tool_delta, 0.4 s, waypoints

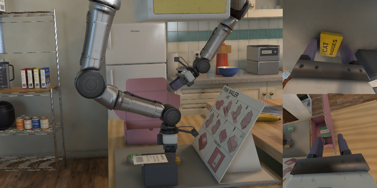R 155 262 1711, -81 57 -10, -9 4 100, 44. L 97 477 1279, 0 100 0, -4 0 -100, 70. Base. Camera 506, -1 17 99, 100 3 0

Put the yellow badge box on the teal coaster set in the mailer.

R500499500500499500500 L500500504501500501475 B500499500
